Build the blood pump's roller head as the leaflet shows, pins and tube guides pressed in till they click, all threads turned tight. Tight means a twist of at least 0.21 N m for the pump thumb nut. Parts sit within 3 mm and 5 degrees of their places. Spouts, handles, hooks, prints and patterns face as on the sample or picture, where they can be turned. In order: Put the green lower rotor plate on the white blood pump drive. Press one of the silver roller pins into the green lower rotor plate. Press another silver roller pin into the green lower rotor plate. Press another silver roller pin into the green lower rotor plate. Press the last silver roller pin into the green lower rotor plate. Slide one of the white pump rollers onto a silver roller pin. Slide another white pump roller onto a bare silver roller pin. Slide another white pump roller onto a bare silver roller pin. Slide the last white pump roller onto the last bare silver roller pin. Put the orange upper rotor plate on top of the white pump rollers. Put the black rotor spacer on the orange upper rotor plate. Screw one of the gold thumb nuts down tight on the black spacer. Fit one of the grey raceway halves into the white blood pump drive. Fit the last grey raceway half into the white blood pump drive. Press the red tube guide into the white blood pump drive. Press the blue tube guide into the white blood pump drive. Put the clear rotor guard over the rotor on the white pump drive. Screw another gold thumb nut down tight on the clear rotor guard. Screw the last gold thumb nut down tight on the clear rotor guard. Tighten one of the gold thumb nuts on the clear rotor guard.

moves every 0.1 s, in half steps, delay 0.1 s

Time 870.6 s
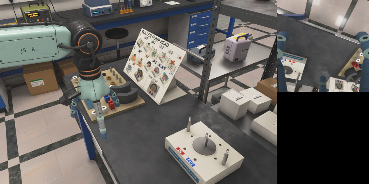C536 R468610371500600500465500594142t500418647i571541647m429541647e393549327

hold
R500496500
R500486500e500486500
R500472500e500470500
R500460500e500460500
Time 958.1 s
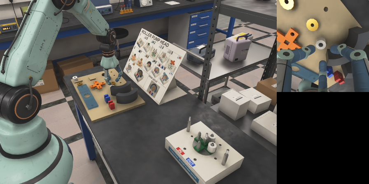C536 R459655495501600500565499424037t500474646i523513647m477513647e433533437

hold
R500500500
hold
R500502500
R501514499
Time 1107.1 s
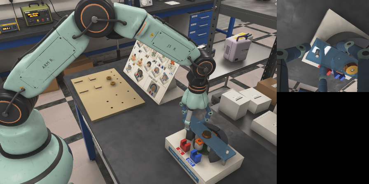C536 R550642399501600500550500413065t500461646i536521646m465521646e473539391

Ri502501500m497501500
hold
Ri499499500
hold
R497488503
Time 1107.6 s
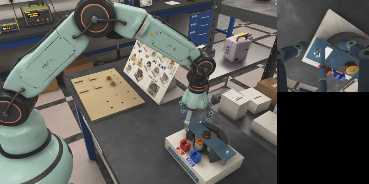C536 R550642399501600500550500413072t500456646i538522646m462522646e473539391

R492468509
R476464529500496500500
R454478556499488501500
R439492574499478501500t500511500i490494500m510494500
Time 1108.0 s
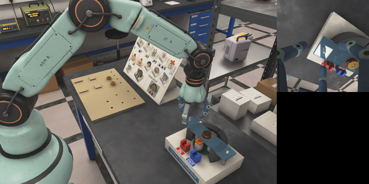C536 R544636406501600500554500416071t500456646i538522646m462522646e468534394

R435502579500470500500
R434510578500464500500t500511500i490494500m510494500
R432514579501462501500t500501500i499499500m501499500
R434514580501462501500t500504499i494496498m506497498
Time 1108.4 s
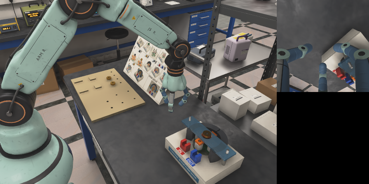C536 R529638423501600500574499432049t500468646i528516647m472516646e459529401

R435514579500464500500t500504500i496498500m504498500
R434518578499464501500t500504500
R434516578500462503500t500503501i498499501m502499501
R436516577501462501500t500502500i496498499m503498499
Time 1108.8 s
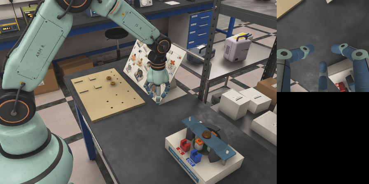C536 R515641441501600499590499456041t500471646i524514647m476514646e453527409

R434516578501464501500t500508498i489493496m511494496
R432516579501464501500t500502499i497498499m503498499
R436516577501464501500t500507498i492495497m508495497
R434518580500462500500t500497502i506504503m494503503
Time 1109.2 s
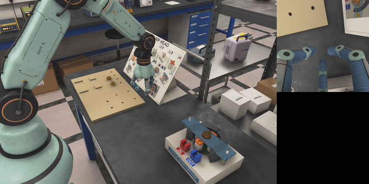C536 R500645458500600500598500483027t500476645i518510644m482510644e448527416

R435516579500462500500i506504502
R432516579501462501500
R434516578501462501500
R434518578501462501500t500499500
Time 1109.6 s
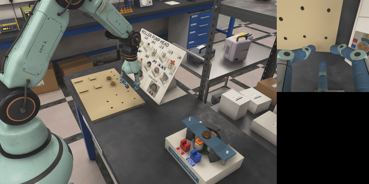C536 R486649475501600500599499512037t500474647i523514646m477513647e443530425

R435518579501464501500
R435516579501464501500
R434518578500464500500
R434520578500462500500
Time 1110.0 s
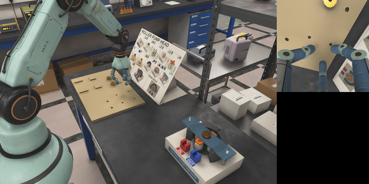C536 R471652493501600499592500538038t500473647i523514646m477513647e438535435

R436522577501462501500
R444526566501472501500
R459528547
R476522529
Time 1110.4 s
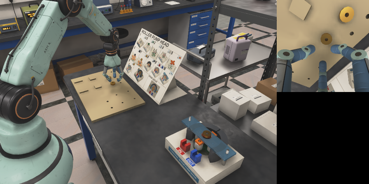C536 R459658507500600499583500556038t500473647i524514646m476513647e434542444

R492510512
R499502501
hold
hold
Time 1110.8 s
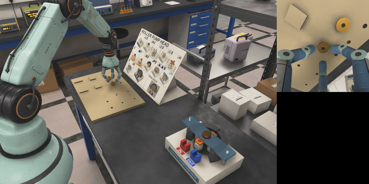C536 R458659508500600500583500556038t500473647i524514646m476513647e433543446

R500516500
R499530501t500505500i496498500m505497500
R499534501
R499528501t500505500i496497500m505497500
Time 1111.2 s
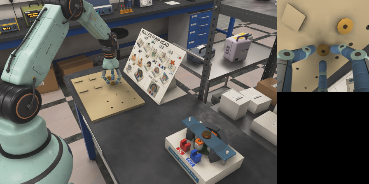C536 R458664509500600500583500556032t500477647i521513646m479512647e434545447

R500516500t500505500i496497500m505497500
Rt500505500i496497500m505497500
Rt500501500i496498500m501499500
Rt500504498i496498498m505497497
Rt500509496i490494495m512494494
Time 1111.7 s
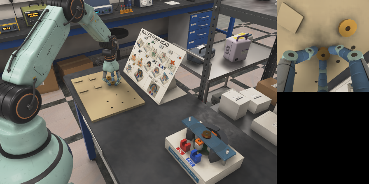C536 R458666509500600500583500556026t500479647i519511647m482510648e434546448

Rt500512494i486492492m516491491
R500496500t500509496i489494494m512493494
R504478496
R509458487500498500500
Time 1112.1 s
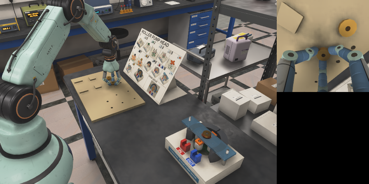C536 R458666509500600500583500556023t500481646i518510646m484509646e434545447

R528452464500492500500
R549454439500484500500t500509496i488493494m512494494
R558464426500474500500t500510495i486492493m514493493
R559472421499466501500t500512495i485491492m516492492
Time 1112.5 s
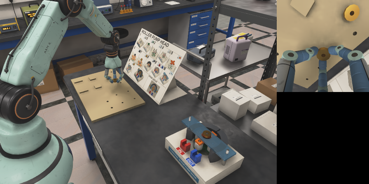C536 R466656499500600501578499563023t500481646i518510646m484509646e437536438

R562478418497464500500i484490491m516491491
R563480420499464499500
R563482420500464500500
R563482420500464500500
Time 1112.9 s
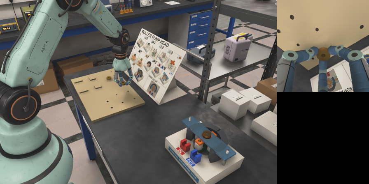C536 R479651481500600501557500582023t500481646i518510646m484509646e442530427

R562482421497464500500
R563480420497464500500
R562482418499464499500
R562482418499464499500
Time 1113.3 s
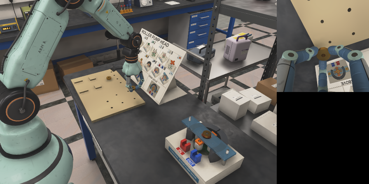C536 R493647463500600500533500594023t500481646i518510646m484509646e446527418

R562482421499464499500
R563482420500462500500
R565482418500462500500
R565482418499464499500
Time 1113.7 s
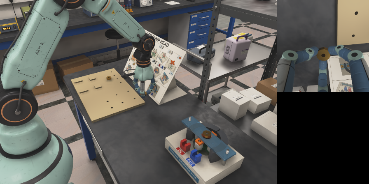C536 R507643445500600501506499600023t500481646i518510646m484509646e451525409

R562482418499464499500
R562482418499462499500
R563482420499462499500
R563482420497464500500
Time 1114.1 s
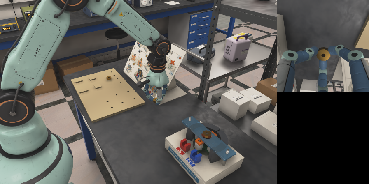C536 R521639427500600500478500598023t500481646i518510646m484509646e456526402

R563482420499464501500
R563484420500464500500
R561484420499464499500
R561482420499464499500
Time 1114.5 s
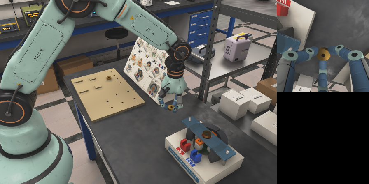C536 R535635409500600500452499588023t500481646i518510646m484509646e463529394

R563482420499464499500
R563484420500464500500
R563486417500462500500t500513494i483492492m515492492
R562488418499464499500
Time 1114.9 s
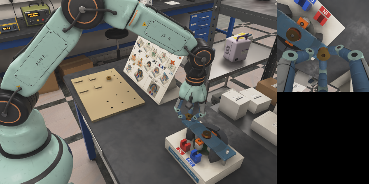C536 R549631391499600500430499571023t500481646i518510646m484509646e471536386

R565490418499464499500
R566494417500464500500
R565502418501468499500
R558510426500476497500
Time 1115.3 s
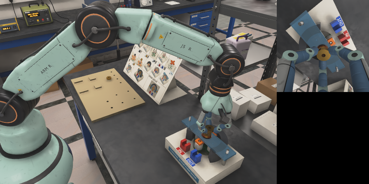C536 R563629373499600500413499550023t500481646i518511646m484509646e481547377

R542522443499488499500i484490491
R526532466
R512522484
R504506496
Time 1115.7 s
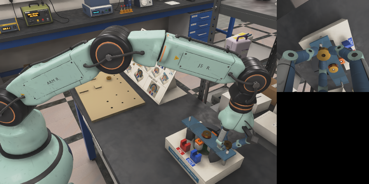C536 R571635362499600500409499542023t500481646i518510646m484509646e486558372

hold
hold
R501500501
R503502503
